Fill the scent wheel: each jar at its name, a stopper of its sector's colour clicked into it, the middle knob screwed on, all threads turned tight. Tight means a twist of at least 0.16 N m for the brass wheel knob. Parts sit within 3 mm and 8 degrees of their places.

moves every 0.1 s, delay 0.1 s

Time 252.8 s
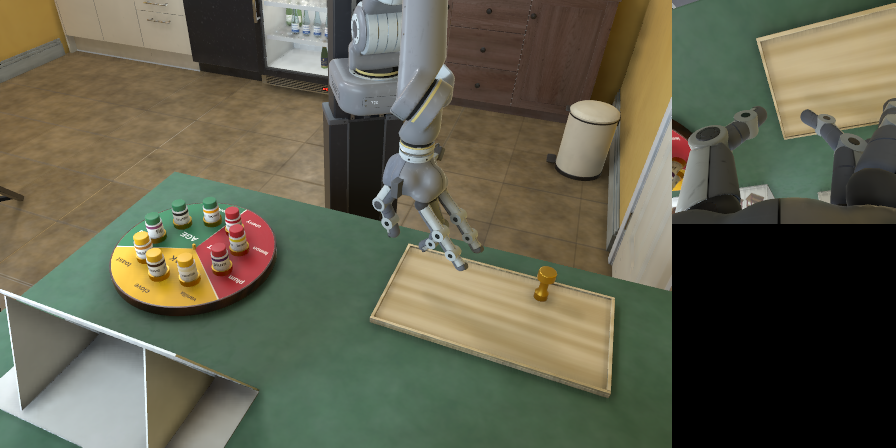C537 R537662454501600500578499438046t500464676i530625657m500533678r470625657e538525527

R554500488e525510496
R553500488500500500500
R554500489
R554500488
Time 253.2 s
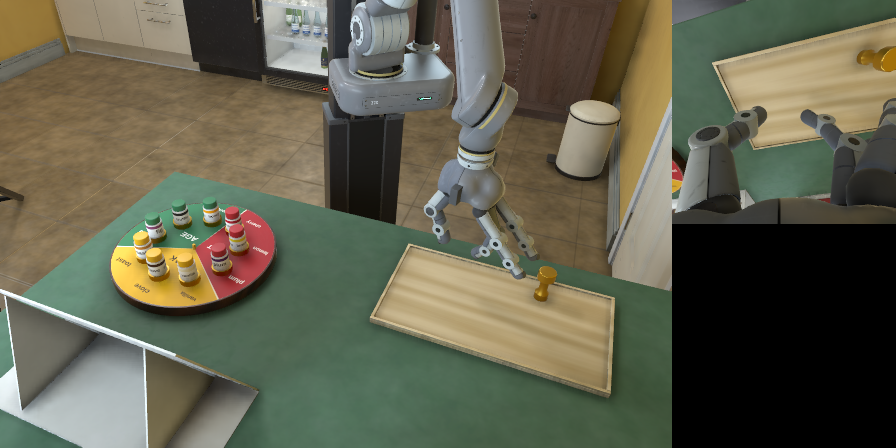C537 R561662449500600500578500438046t500464676i530625657m500534678r470625657e549530525

R554500488500499500500
R553500489
R552501489
R546502490
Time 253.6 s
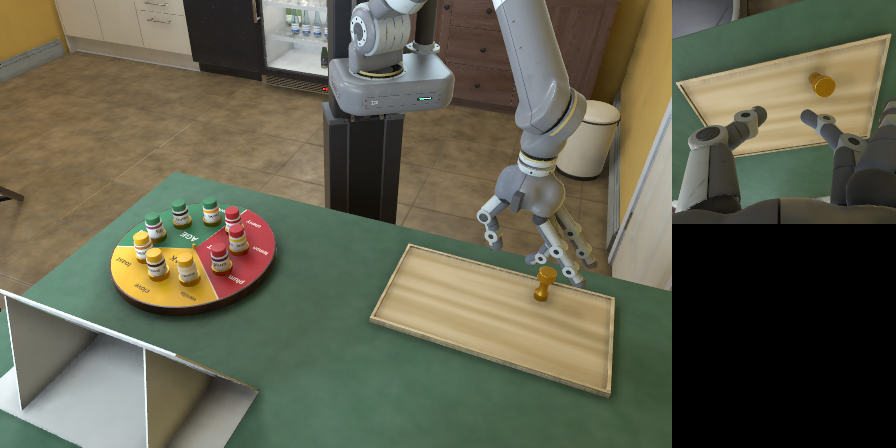C537 R585662444500600500579500438046t500464676i530625657m500534678r470625657e560536522

R537503492
R523506495
R511509497
R503507499
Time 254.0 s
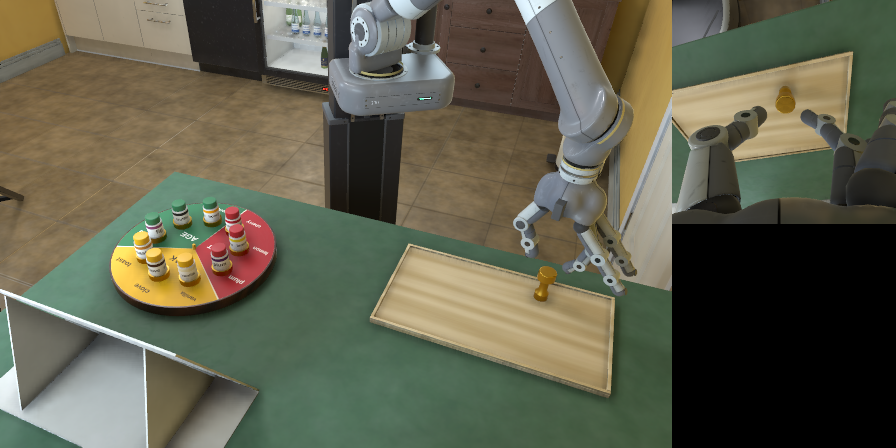C537 R599664441500600500579500438046t500464676i530625657m500534678r470625657e568543520

hold
hold
R500499500
hold
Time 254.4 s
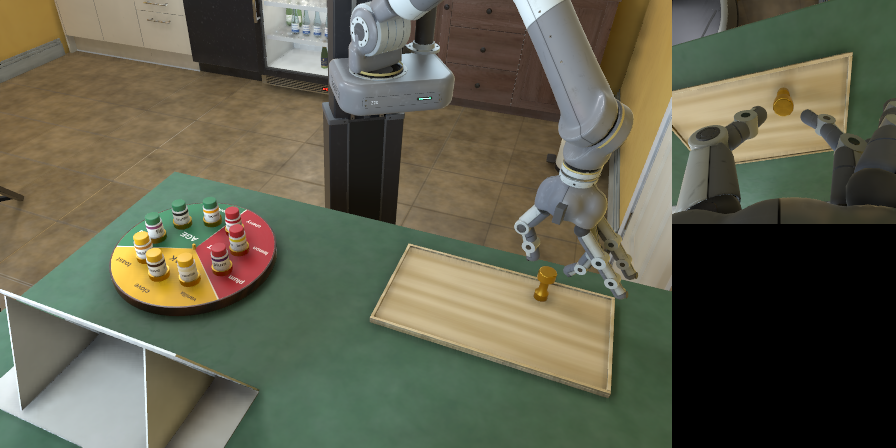C537 R599666441500600500579500438046t500464676i530625657m500534678r470625657e568545519

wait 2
R500504500
R500509500
R500514500
R500516501
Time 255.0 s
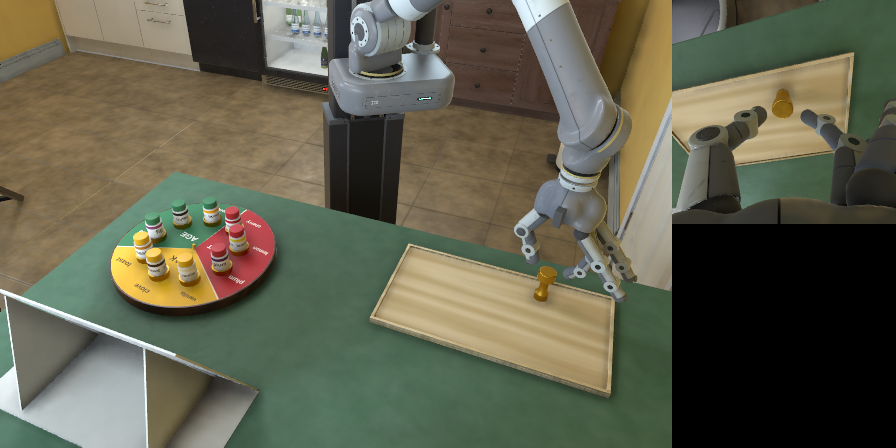C537 R599668441500600500579500438046t500464676i530625657m500534678r470625657e568545519

R499513501
R499508500
R500504500
hold
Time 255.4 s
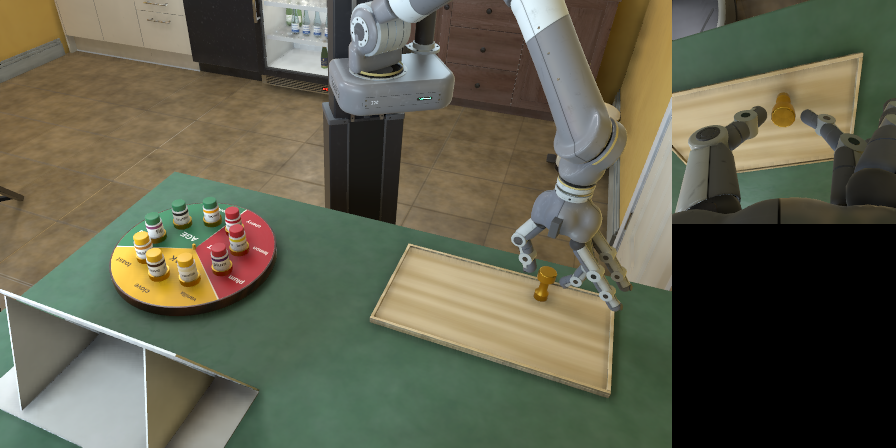C537 R599673441500600500579500438046t500464676i530625657m500534678r470625657e569548517

hold
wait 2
Rt500508500m500493500
Rt500512500m500489500
Rt500512500m500489500
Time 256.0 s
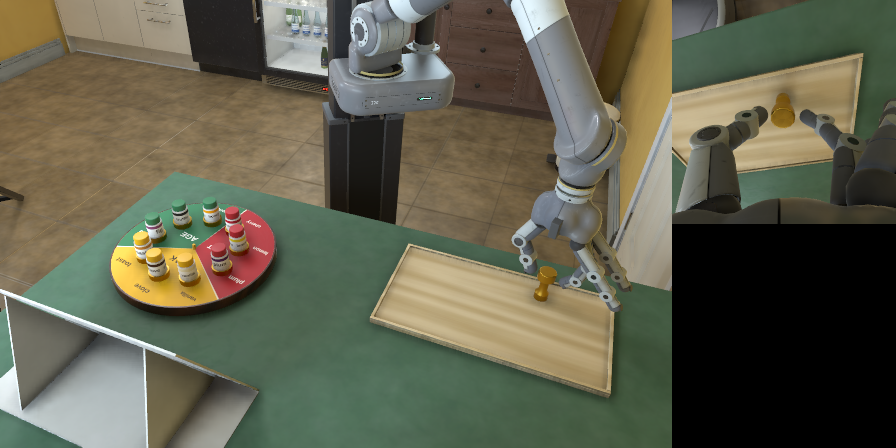C537 R599673441500600500579500438040t500468676i530625657m500530678r470625657e569548517

Rm500489500
Rt500504499i500499501m500493498
Rt500515494i500494505m500476490r500496503
Rt500526488i500493506m500461480r500493506
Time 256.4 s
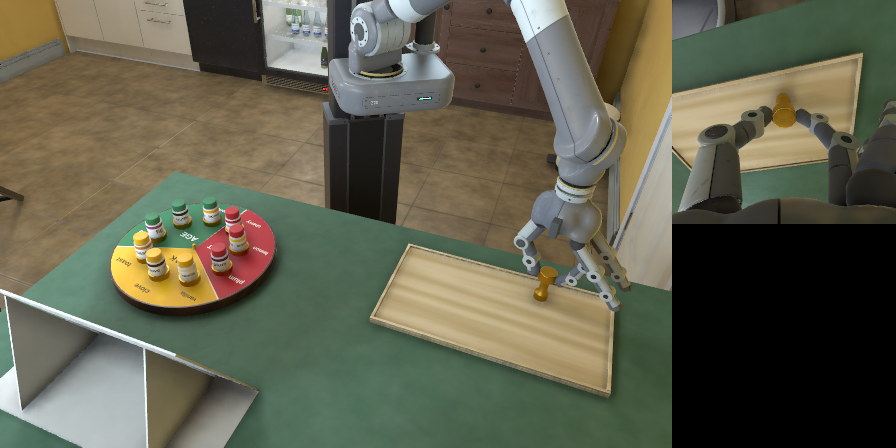C537 R599673441500600500579500438029t500473676i530624657m500525678r470625657e569548517

Rt500529486i500492506m500459477r500493506
R500495500t500530486i500492506m500456477r500492506
R499486500t500529487i500492506r500492506
R496474500i500492505r500492506
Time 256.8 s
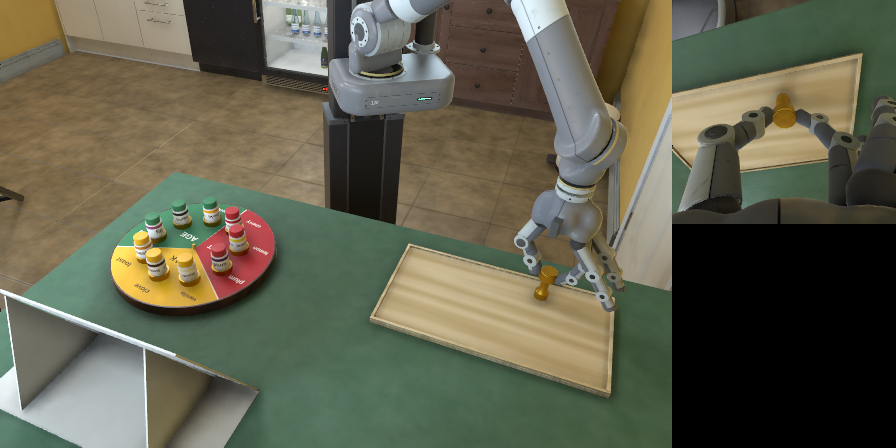C537 R599672441500600500579500438026t500475675i530614665m500524678r470615665e569548517

R490462502500498500500i500492505r500492505
R480459504500496500500i500492505r500492505e487475515
R468463506500494500500i500492505
R458472508501492501500i500492505r500494504
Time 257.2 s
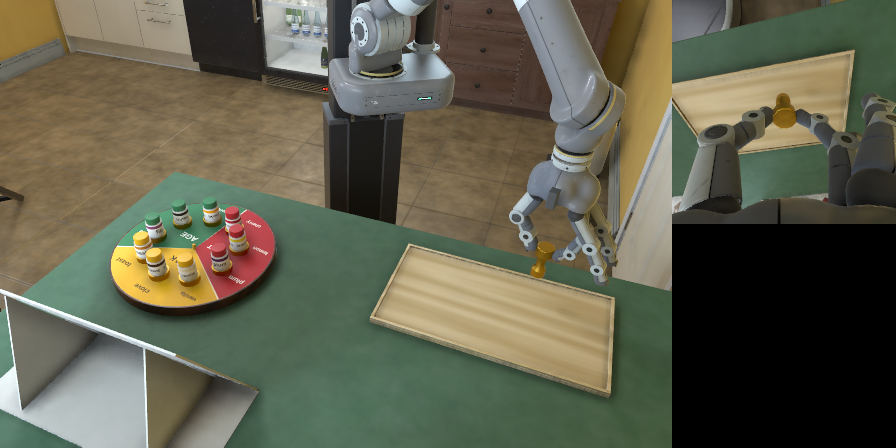C537 R593657442501600499581499442026t500475675i530605671m500524678r470606671e565539522

R451481509501490501500i500493504r500495503
R449490510500489500500
R448495510500489500500i500498501r500499500
R448498510501488501500
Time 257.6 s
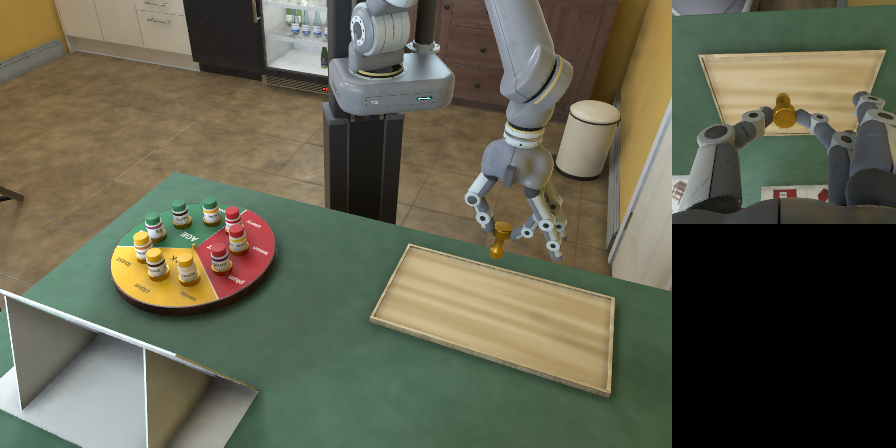C537 R571650446501600499589499455026t500475675i530597676m500524678r470600674e553529528

R448499510501488501500i500499500r500499500
R448500510501488500500r500497501
R447499510500488500500
R448499510500489501500i500498500r500496501
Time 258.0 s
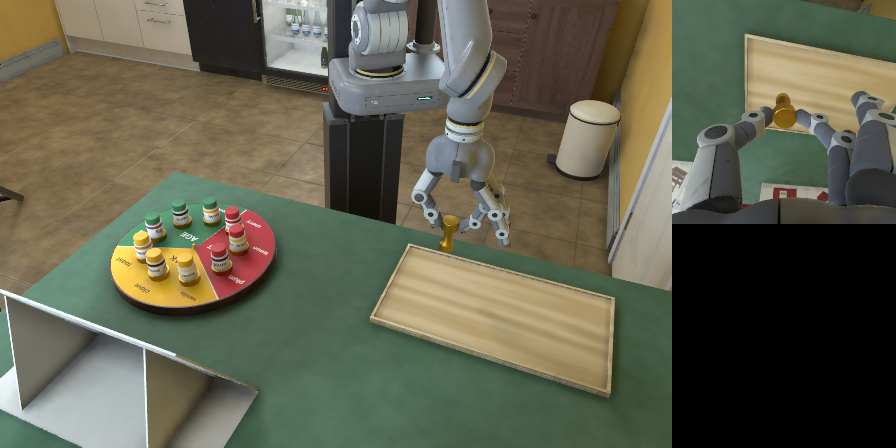C537 R548650450501600500596499473026t500475675i530596676m500524678r470598675e541524530

R449499510500489501500
R448500510500488500500
R447500510501488500500e482497503
R448499509501489501500
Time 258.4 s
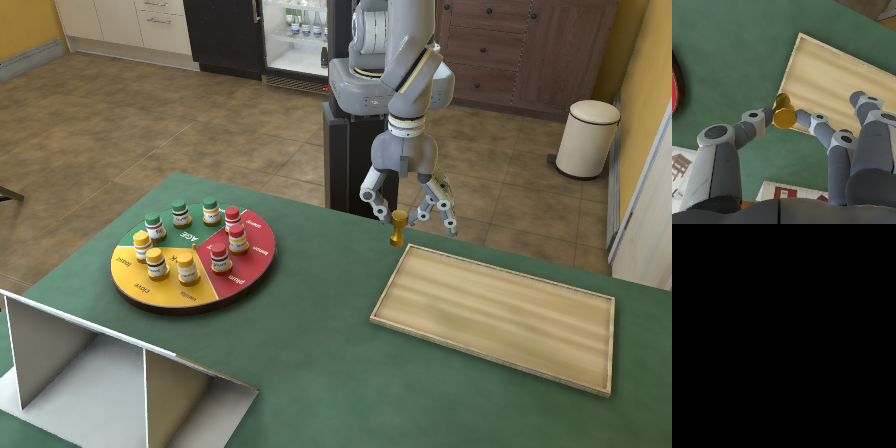C537 R525650455501600500600499491026t500475675i530594676m500524678r470595676e531520533

R449499509500489501500
R448499510500488500500
R447499510500488500500
R448500510500488501500
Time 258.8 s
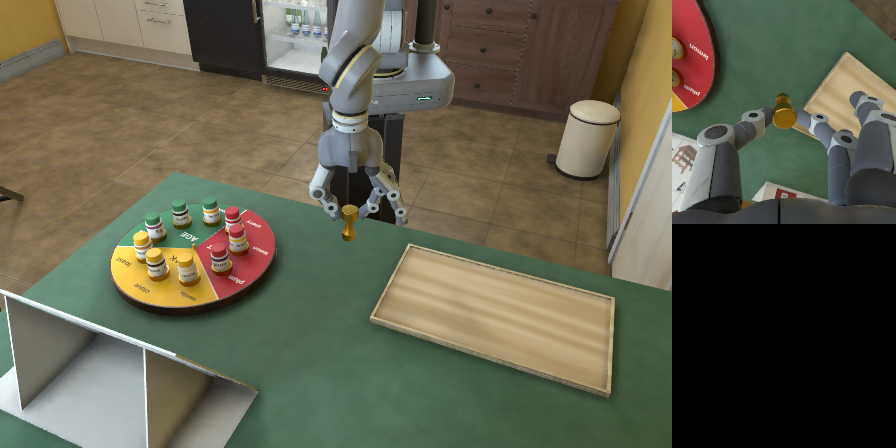C537 R502649459501600500600499509026t500475675i530594676m500524678r470595676e522520534

R449500510500488501500
R449499510500489501500
R447499510500489501500
R448499510500488500500
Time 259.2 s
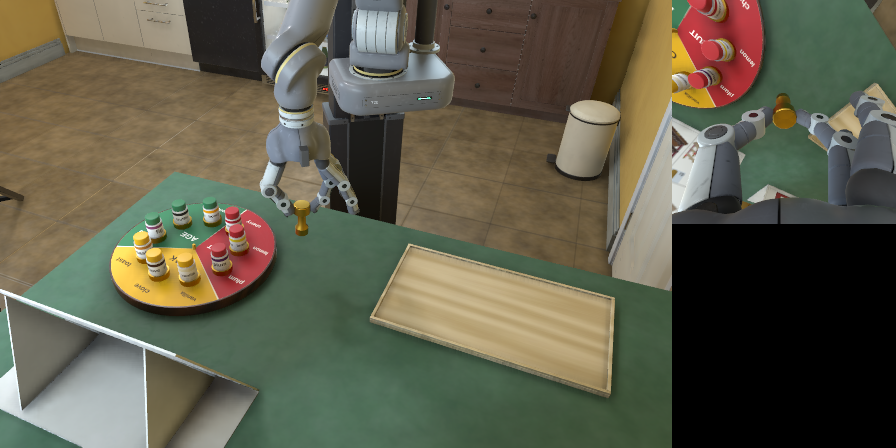C537 R479649463500600500596500527026t500475675i530594676m500524678r470595676e513520535

R448499510500488500500
R448500510500488501500
R448500510500488501500
R454500509500490500500e473508501
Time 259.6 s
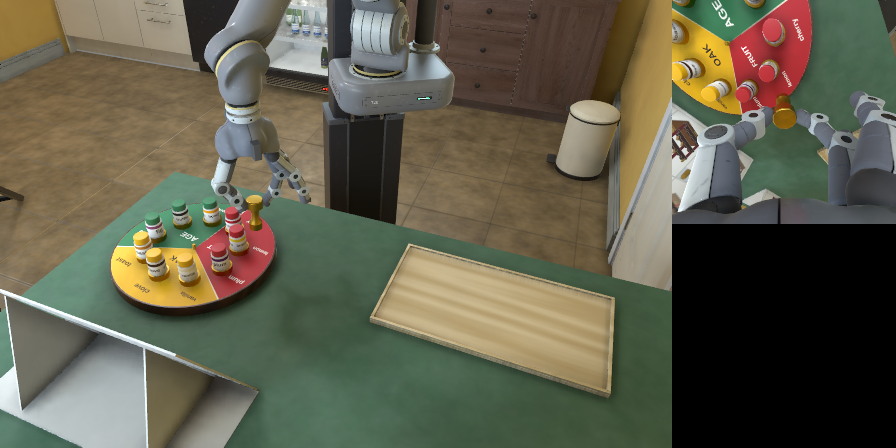C537 R456650468500600500590500544026t500475675i530594676m500524678r470595676e502523535

R463501507500493500500e468507508
R469502506500494501500e464507514
R470502506500494501500e462509517
R465507507499495500500e458514518
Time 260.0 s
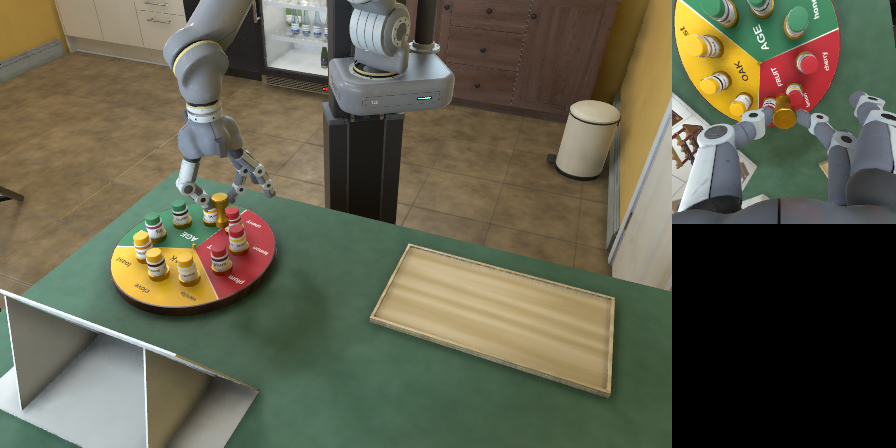C537 R440650471500600501584500555026t500475675i530594676m500524678r470595676e488526538

R460512508499496500500e454520518
R466518507500497500500e461521512
R477523504e473519503
R489522501e482515500
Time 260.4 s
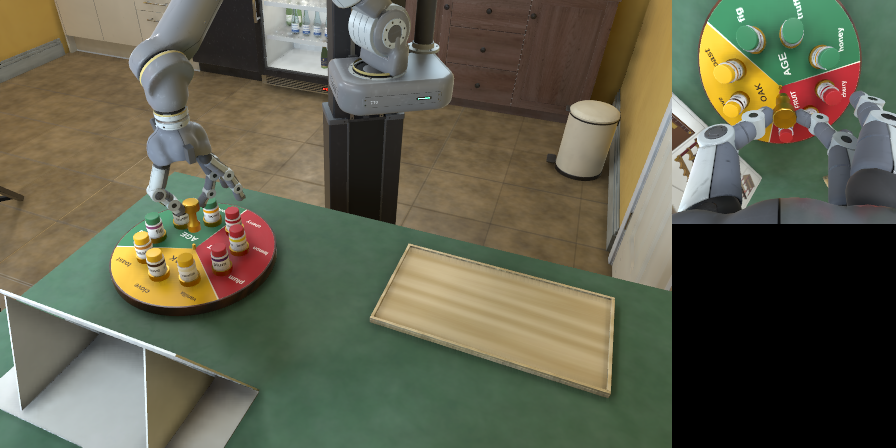C537 R424657474500600501581499559026t500475675i530594676m500524678r470595676e470534544

R496517501e487511502
R499509501e492506503
Re497502502
R501499499
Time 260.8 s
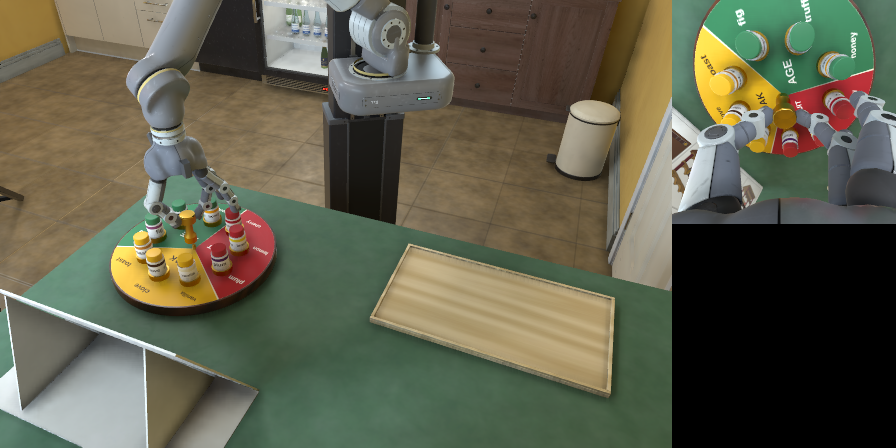C537 R422664474500600500581500559026t500475675i530594676m500524678r470595676e463539545

hold
hold
hold
R501499500500499500500
hold
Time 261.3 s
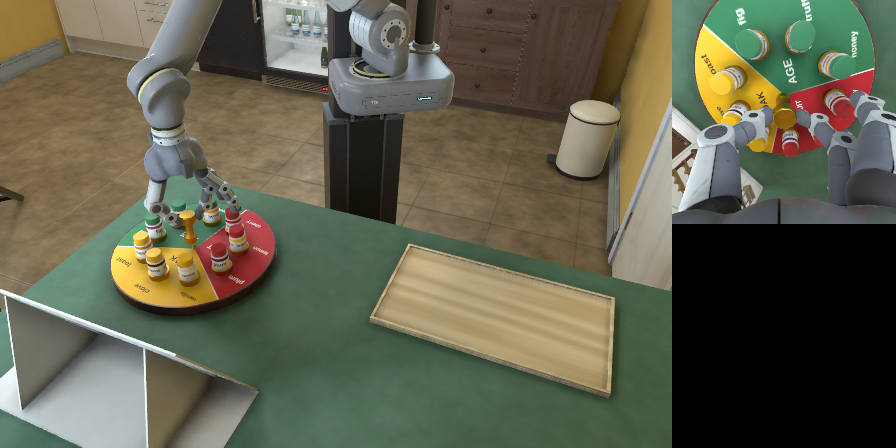C537 R422663474500600500581500559026t500475675i530594676m500524678r470595676e463539545

hold
Ri500506498m500456476r500505498
Ri500515492r500515492
Ri500517490r500517490
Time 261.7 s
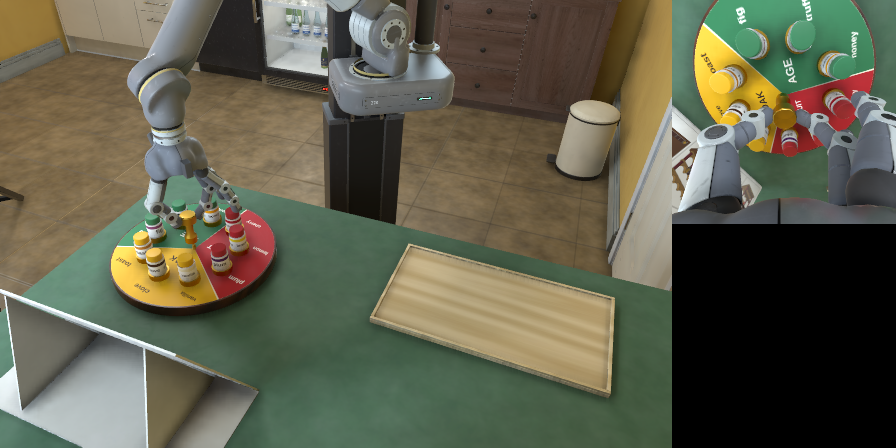C537 R422663474500600500580500560026t500475675i530598675m500524678r470598675e463539545

Ri500517489r500517489
Ri500515490r500515490
Ri500511492
Ri500509493r500509493
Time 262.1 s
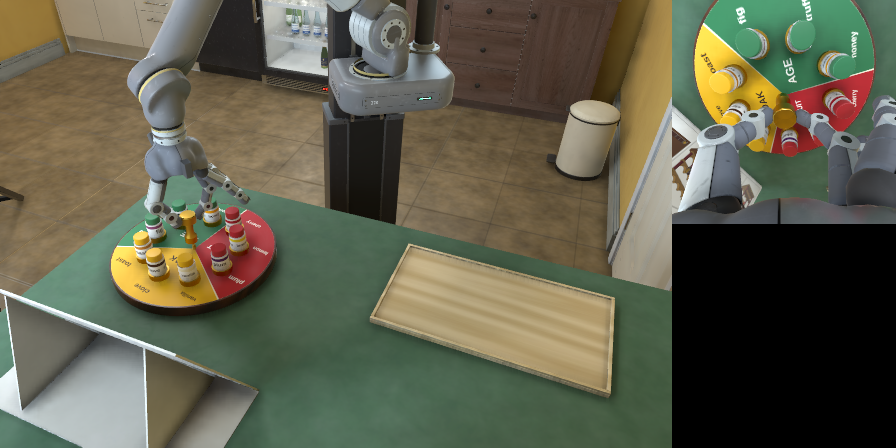C537 R422663474500600500580500560026t500475675i530618662m500524678r470619661e463539545

Ri500506494r500505495
hold
hold
R500500501
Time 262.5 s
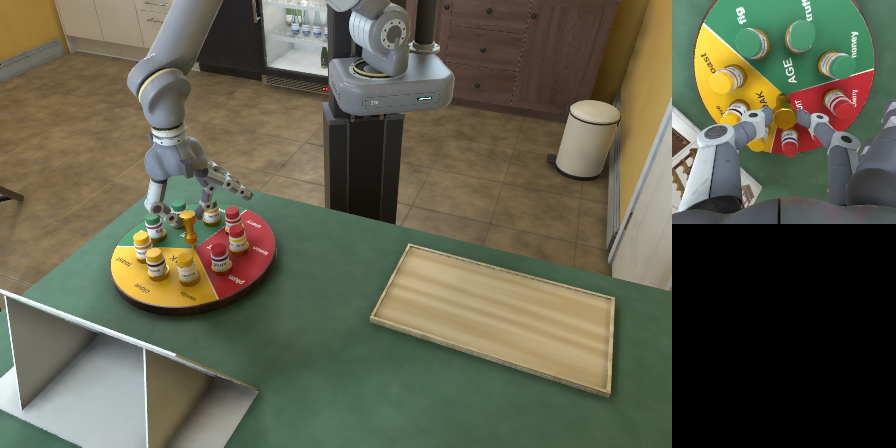C537 R422663474500600500580500560026t500475675i530625656m500524678r470625656e463539545

R501502501
R501504501
R501504501
R501504501
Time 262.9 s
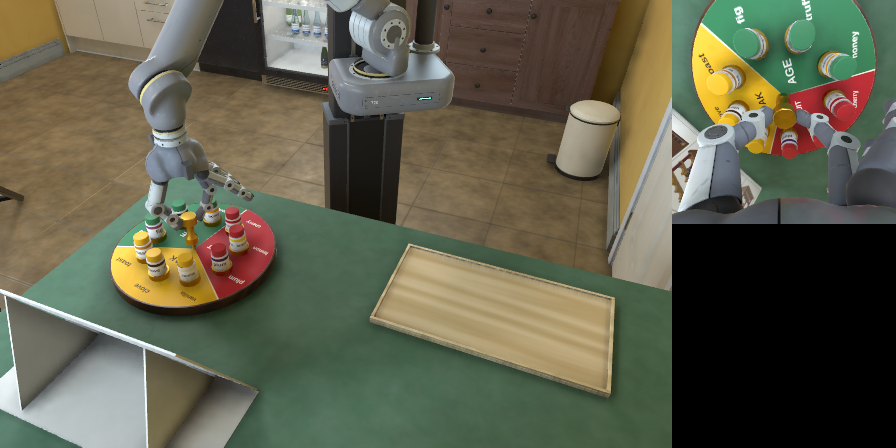C537 R423665474500600500580500560026t500475675i530625656m500524678r470626655e463540545

R500505501
R500505500
R500505500
R501506500
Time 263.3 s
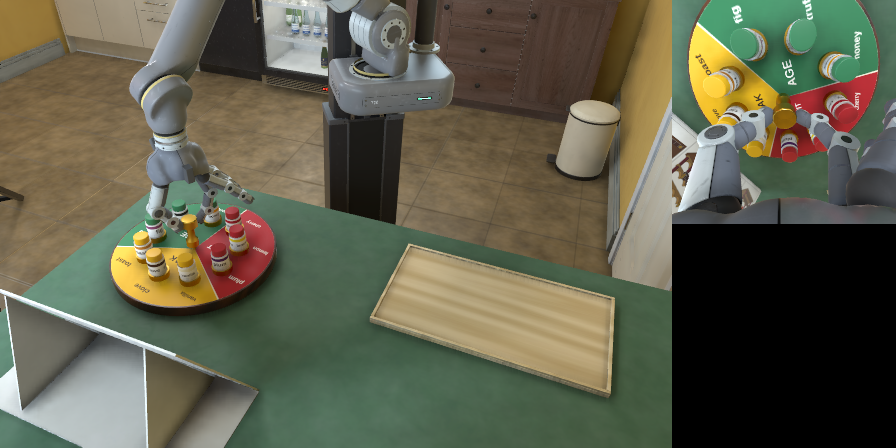C537 R423667474500600500580500560026t500475675i530625656m500524677r470626655e462540545

R500499500
hold
hold
hold
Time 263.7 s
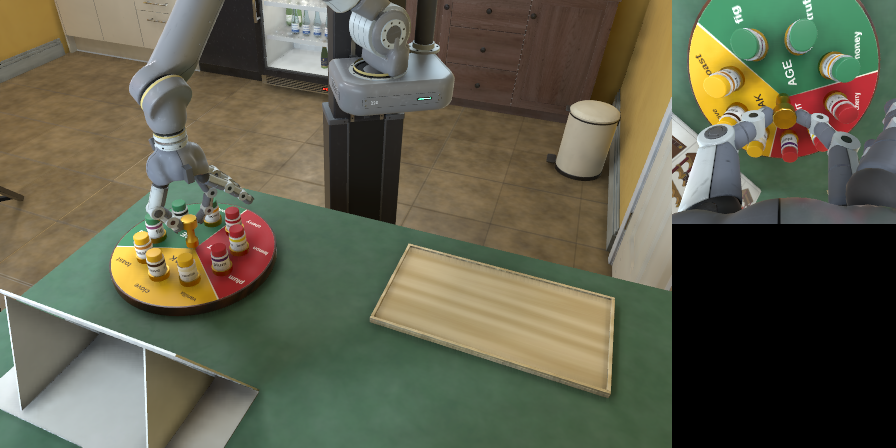C537 R422666474500600500580500560026t500475675i530625656m500524677r470626655e462540545

hold
hold
R501496500
R501492500
R500491500
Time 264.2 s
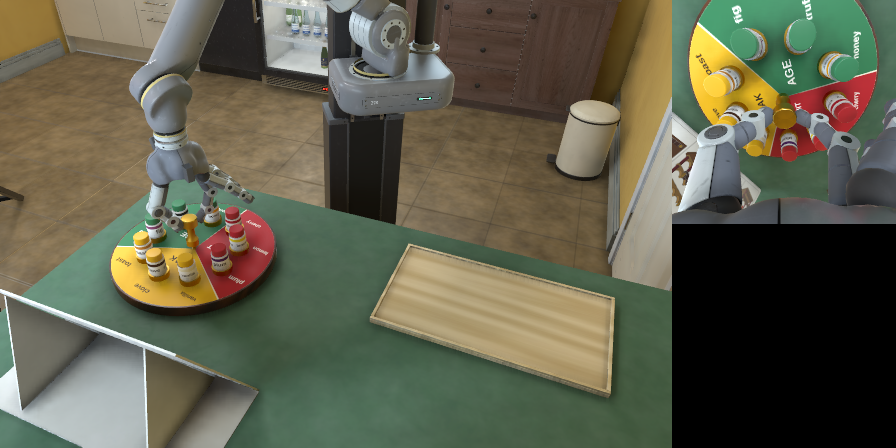C537 R423666474500600500580500560026t500475675i530625656m500524677r470626655e462540545

R500492500
hold
hold
hold
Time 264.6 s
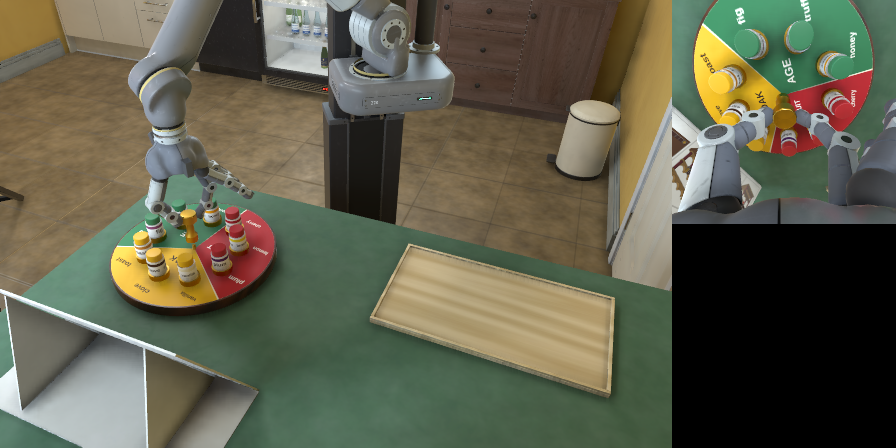C537 R423663474500600500580500560026t500475675i530625656m500524677r470626655e463539545

R500500500
R501502500
R501504500
R501504500
R500504500
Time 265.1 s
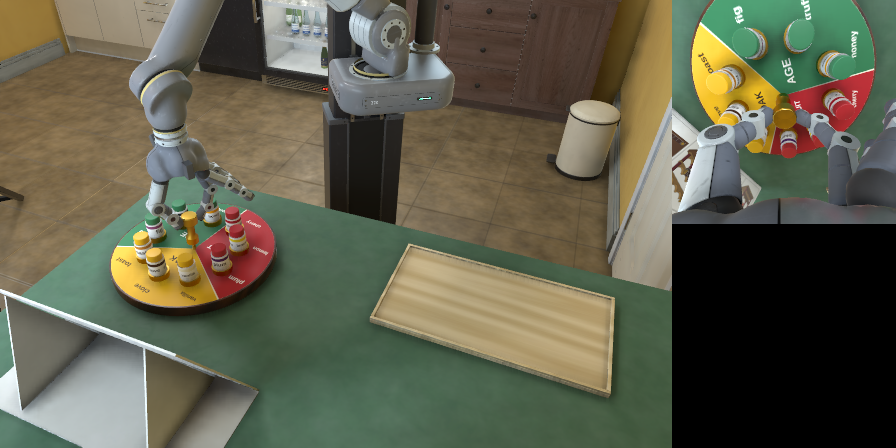C537 R423665474500600500580500560026t500475675i530625656m500524677r470626655e463539545

R500505501
R500505500
R500505500
R500505500
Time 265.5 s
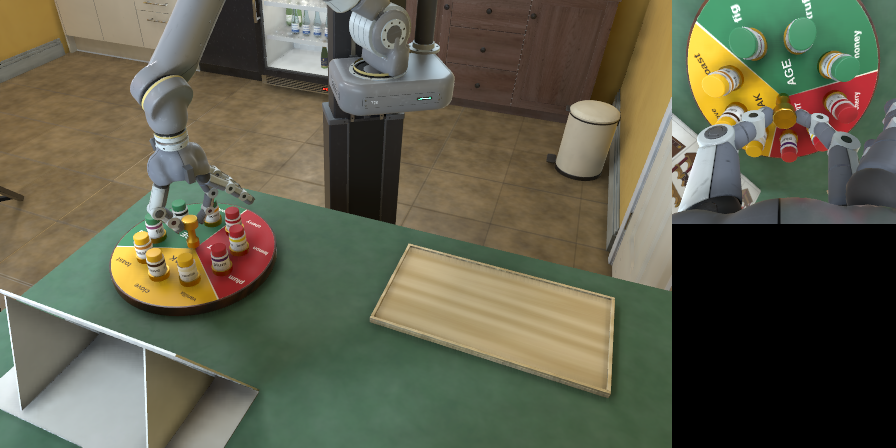C537 R423667474500600500580500560026t500475675i530625656m500524677r470626655e462540545

R501505500
R501504500
hold
hold
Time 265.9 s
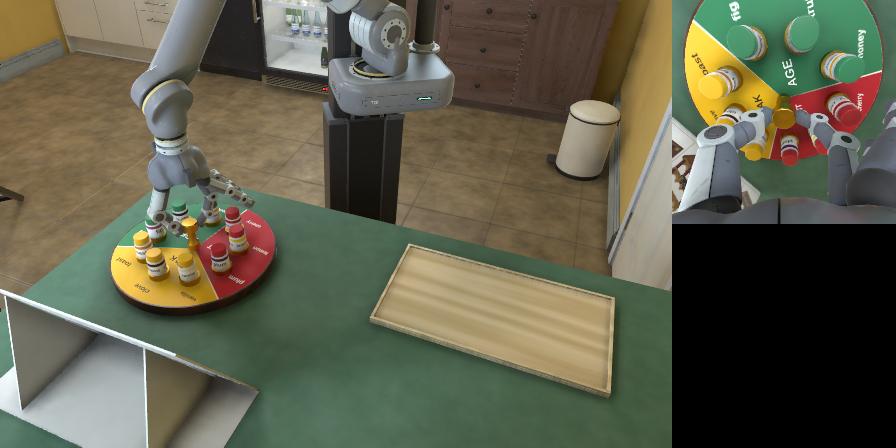C537 R423669474500600500580500560026t500474675i530625656m500523677r470626655e462541544

R501502501500512500500
R501502501499525500500
R501502501500539500500
R501502501500550500500
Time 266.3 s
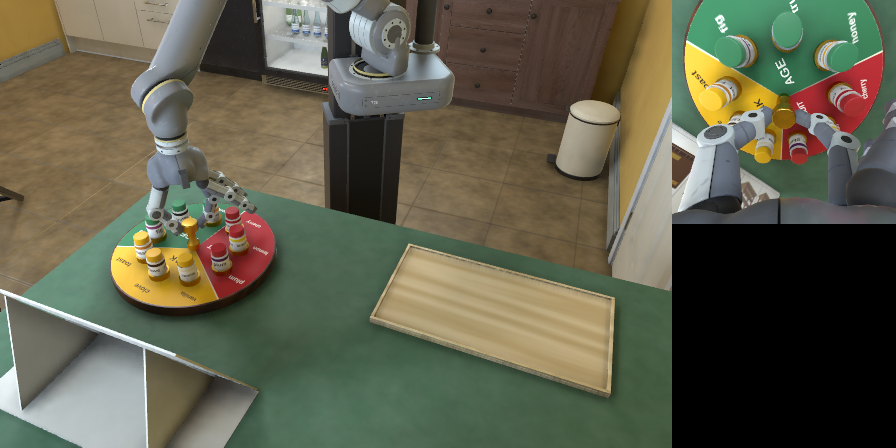C537 R423669474500600500593500538026t500474675i530625656m500523677r470626655e463541543

R501502501500555501500
R501502501500555501500
R501502501500555500500
R501502501500555500500
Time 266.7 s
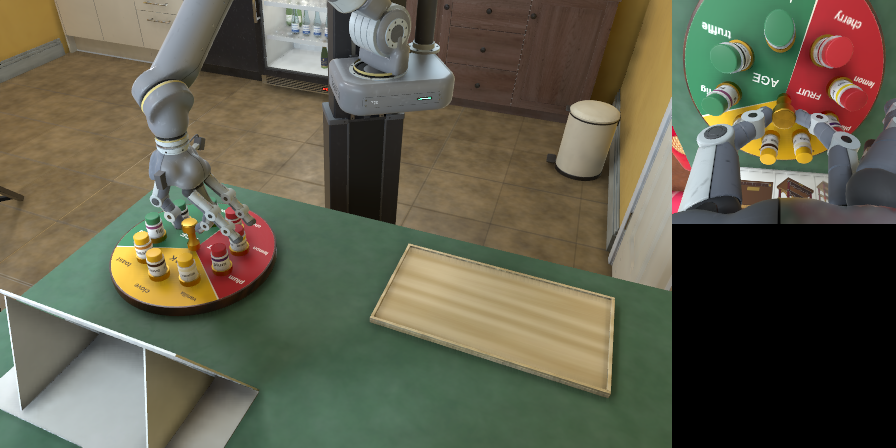C537 R423669474500600500591500458026t500474675i530625656m500523677r470626655e468539538

R501502501500555500500
R501502501500556500500
R501502501501556500500
R501502501501555500500
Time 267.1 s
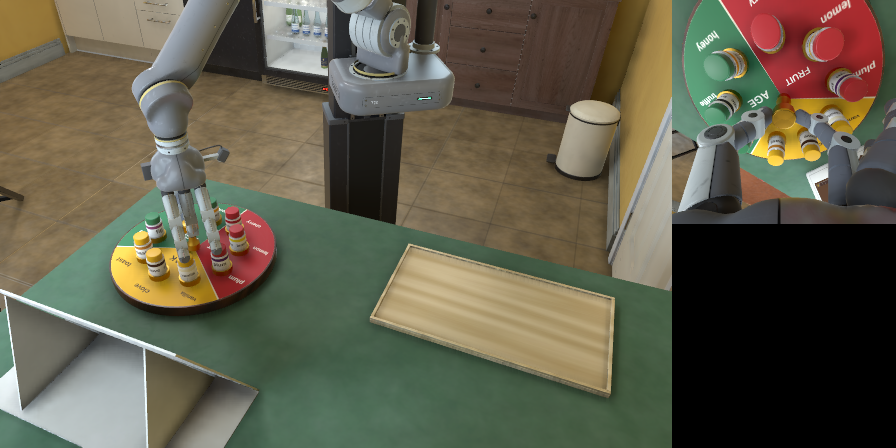C537 R423669474500600499529499404026t500474675i530625656m500523677r470626655e474538533

R501502501501555501500
R501502501500555501500
R501502501500555500500
R501502501500555500500
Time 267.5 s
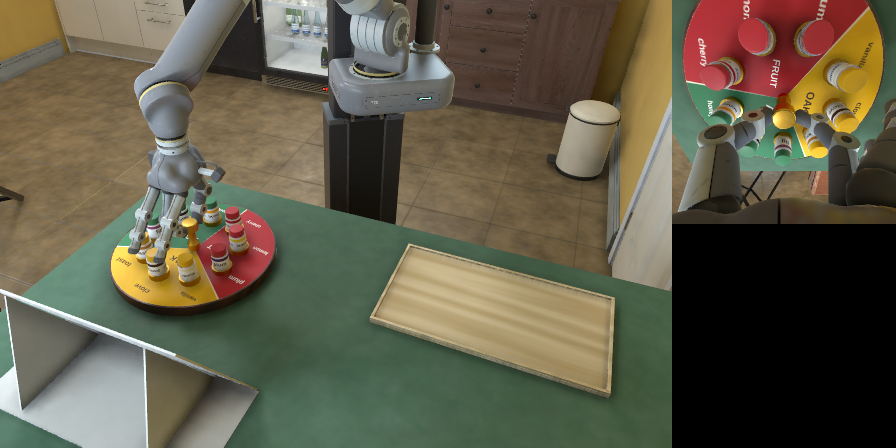C537 R423669474499600500449499414026t500474675i530625656m500523677r470626655e480538527

R501502501501555500500
R501502501501555500500
R501502501500555500500
R501502501500555500500
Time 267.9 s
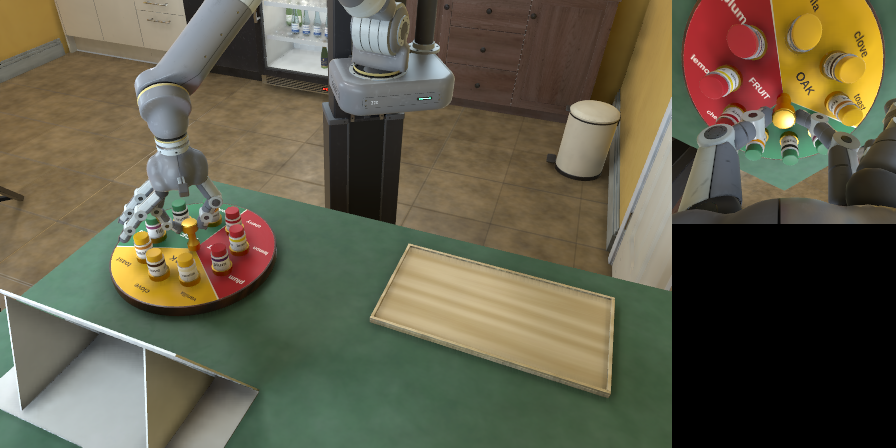C537 R423669474499600501402499481026t500474675i530625656m500523677r470626655e487540520

R501502501500555500500
R501502501500555500500
R501502501500556499500
R501502501500556499500
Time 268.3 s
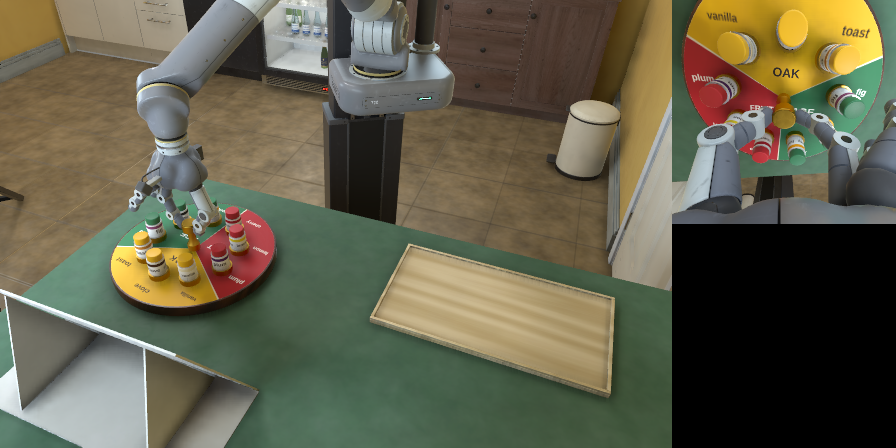C537 R423669474500600500420500560026t500474675i530625656m500523677r470626655e494543514

R501502500500555500500
R502502500500555500500
R502502500500555500500
R501502500500555500500
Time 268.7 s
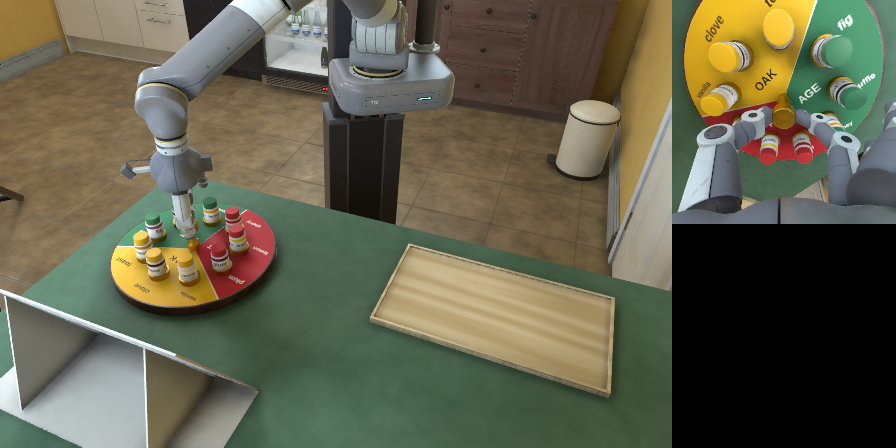C537 R423669474500600500491500600026t500474675i530625656m500523677r470626655e501549507

R501502500500555500500
R501502500500553500500
R501502500500544500500
R501502500499531500500
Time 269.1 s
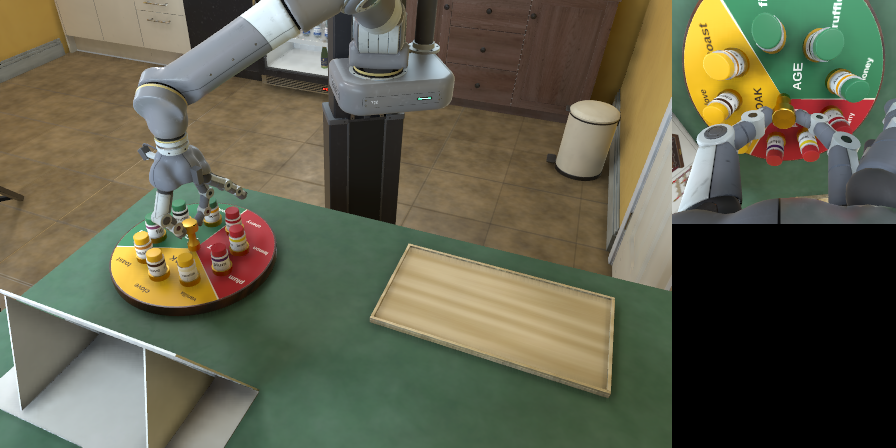C537 R423669474500600500566500576026t500474675i530625656m500523677r470626655e507556500

R501502500499517500500
hold
hold
R501502500500499500500t500523491i500500501m500466484
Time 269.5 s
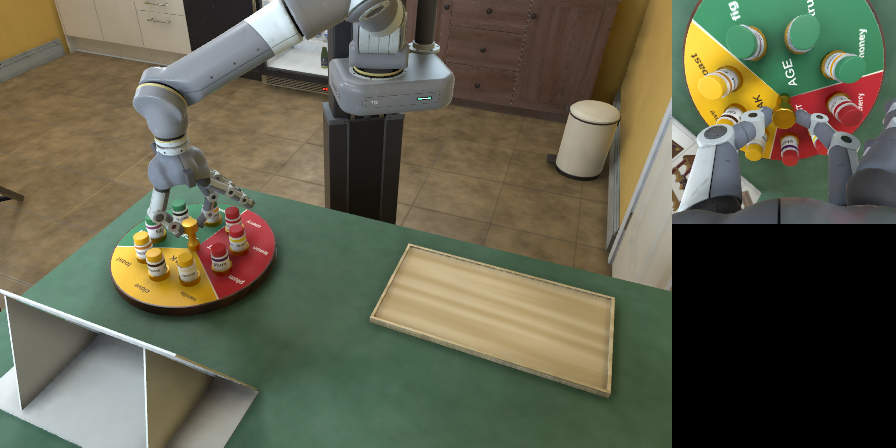C537 R423669474500600500580500560026t500474675i530625656m500523677r470626655e510559498

Rt500508497m500488496
R501502500500499500500t500499500i500499500m500501500
R501502500500498500500t500498500i500500499m500502500
R501502500500495500500t500497500i500500499m500503500
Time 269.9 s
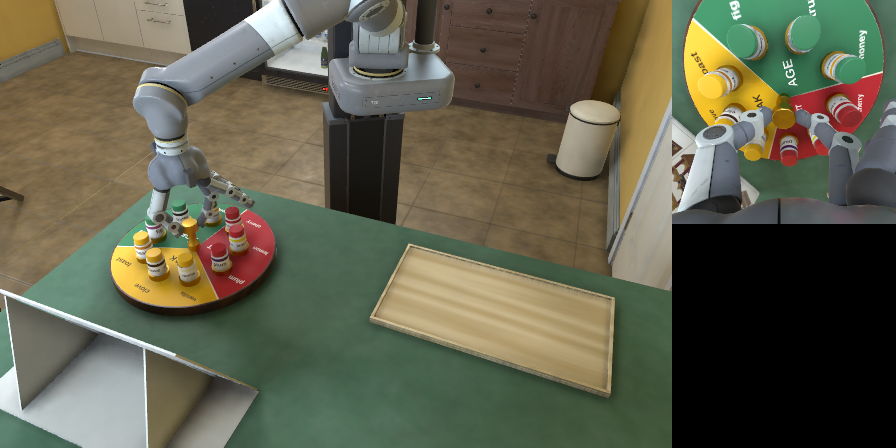C537 R423669474500600500579500561030t500472676i530624657m500525677r470626655e510559498

R501501500500489500500t500496500m500503500
R501500501500473500500t500494500i500501500m500506500r500500501
R500500501500457500500i500501500m500505501r500499501e486481514
R499500500500450500500
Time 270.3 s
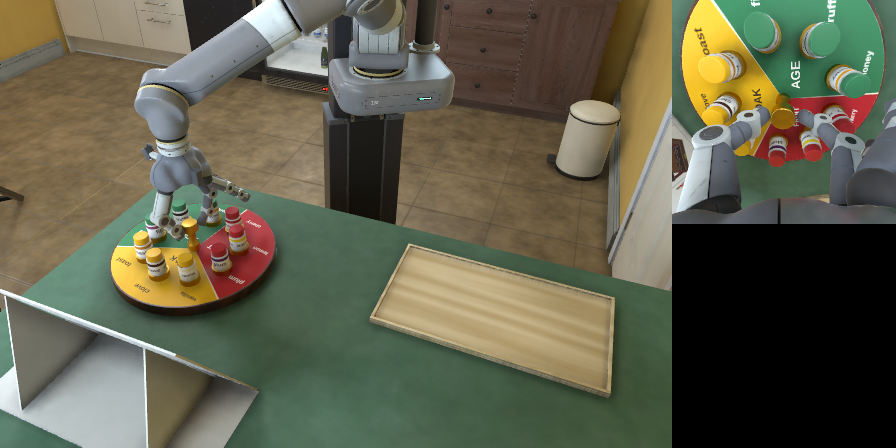C537 R423670474500600500557500582039t500467676i530626656m500530677r470626655e508557500

R499499500500448500500i500499501r500499501
R500499500500448500500m500501500
R500499500500449500500
R500500500500449500500
